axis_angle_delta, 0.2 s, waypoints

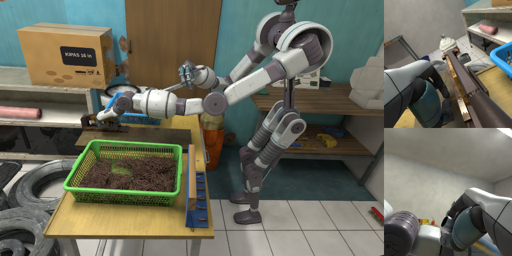R 549 124 341, -14 87 -47, 42 48 77, 24, tips 21 36 154, 30 80 154, 6 81 154. L 990 149 58, 5 -12 -99, -100 -3 -5, 0, tips 24 -44 133, 28 -67 135, 8 -54 82. Base. Camera 634 1310 816, -8 -85 -53, -100 5 8

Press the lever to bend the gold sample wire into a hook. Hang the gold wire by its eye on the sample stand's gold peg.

right position: 0.1 0.0 0.0; rotation: -0.95 -0.18 0.24 0.4; gripper: 0.9; thumb: 0.0 0.5 -0.1; middle: 0.0 0.0 0.0
left position: 0.0 2.6 0.2; rotation: -0.88 0.45 0.16 0.2; thumb: 0.1 -0.2 -0.1; index: 0.1 0.3 -0.2; middle: 0.0 -0.1 -0.1
base: 0.0 0.0 0.0
